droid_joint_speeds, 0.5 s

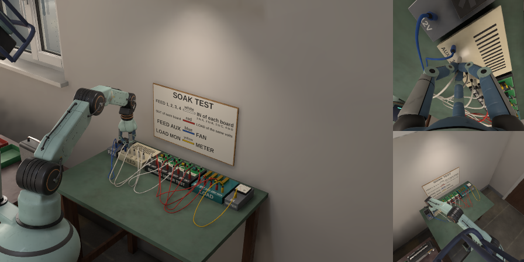R joints -17 52 56 -3 64 78, 614 195 94, 1 0 -100, 50 -87 0, 1, tips 0 -8 146, 6 4 146, -8 6 147. Torso joints 262. Base. Camera -738 -1161 1131, 74 51 -45, 58 -81 3

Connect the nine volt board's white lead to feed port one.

[0.00, 0.03, -0.07, 0.00, 0.05, -0.01, 1.00, 0.000, 0.000, 0.000, 0.010, 0.006, 0.008, 0.000, 0.000, 0.000, 0.000, 0.000, 0.000, 0.000]
